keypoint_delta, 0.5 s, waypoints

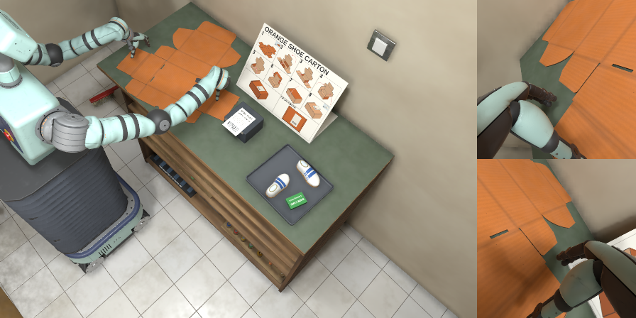R -16 1458 1101, -5 100 -8, 37 9 92, 81, tips 13 -10 103, 18 89 104, 3 90 105. L -382 1464 1317, -6 100 -7, -61 -9 -79, 81, tips 13 10 103, 18 -89 104, 3 -90 105. Base. Camera 1503, 3 88 47, 100 -4 0

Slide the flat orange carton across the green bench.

R504515508503500501504499501t500500500i500500500 L501509504502500501502499501 B500500500
